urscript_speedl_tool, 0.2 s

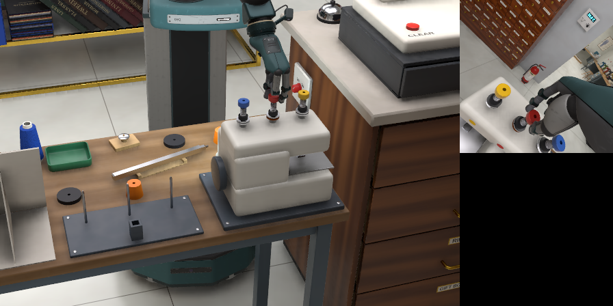R 117 822 1455, 0 100 0, 33 1 -94, 3, tips 3 33 125, 27 59 126, 7 45 69. Camera 1090, 1 56 83, 100 -2 0

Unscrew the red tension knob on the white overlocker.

speedl(in_tool([0.000, 0.000, 0.000, 0.00, 0.00, 0.00]), a=5)
rq_move(249)
set_thumb([-0.050, -0.067, 0.011])
set_index([0.036, 0.065, 0.019])
set_middle([0.000, 0.000, 0.000])
